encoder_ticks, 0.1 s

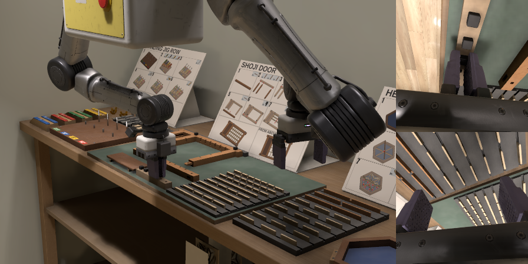R joints 14 47 -51 128 39 -95 -15, 304 -220 153, 0 0 -100, -96 26 0, 94. L joints 3 43 -72 123 16 -82 -16, 161 165 45, 0 0 -100, 100 -1 0, 10. Torso joints 625. Base. Camera -652 -1125 581, 57 78 -27, 80 -59 -1
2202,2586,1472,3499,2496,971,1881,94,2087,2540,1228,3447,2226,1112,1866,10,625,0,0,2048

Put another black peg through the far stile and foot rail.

2202,2586,1472,3499,2496,971,1881,94,2089,2544,1230,3464,2229,1099,1869,0,625,0,0,2048
